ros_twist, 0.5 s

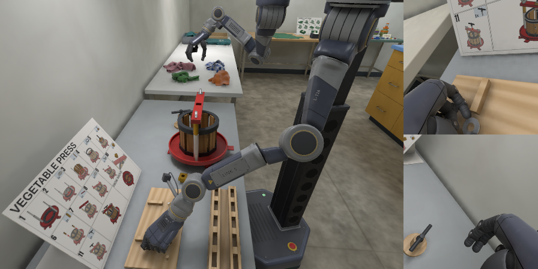R 341 -460 362, 0 0 -100, 99 12 0, 46, tips 15 16 124, 24 77 125, 7 77 125, -10 40 66, -22 39 60. L 598 323 7, 6 -11 -99, -86 -51 0, 12, tips 18 -27 107, 18 -65 108, 6 -44 65, -10 -40 59, -21 -40 53. Base. Camera 548 718 666, -17 -82 -55, -98 19 1

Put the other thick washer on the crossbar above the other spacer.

right_twist: {linear: {x: 0.000, y: 0.000, z: 0.000}, angular: {x: 0.00, y: 0.00, z: 0.00}}
right_gripper: {position: 0.046}
right_thumb: {thumb_x: 0.000, thumb_y: 0.000, thumb_z: 0.000}
right_index: {index_x: 0.000, index_y: 0.000, index_z: 0.000}
right_middle: {middle_x: 0.000, middle_y: 0.000, middle_z: 0.000}
right_ring: {ring_x: 0.000, ring_y: 0.000, ring_z: 0.000}
right_little: {little_x: 0.000, little_y: 0.000, little_z: 0.000}
left_twist: {linear: {x: -0.003, y: -0.008, z: 0.039}, angular: {x: 0.00, y: 0.01, z: -0.03}}
left_gripper: {position: 0.000}
left_thumb: {thumb_x: 0.000, thumb_y: 0.000, thumb_z: 0.000}
left_index: {index_x: 0.000, index_y: 0.000, index_z: 0.000}
left_middle: {middle_x: 0.000, middle_y: 0.000, middle_z: 0.000}
left_ring: {ring_x: 0.000, ring_y: -0.003, ring_z: -0.001}
left_little: {little_x: 0.000, little_y: 0.000, little_z: 0.000}
cmd_vel: {linear: {x: 0.000, y: 0.000}, angular: {z: 0.000}}
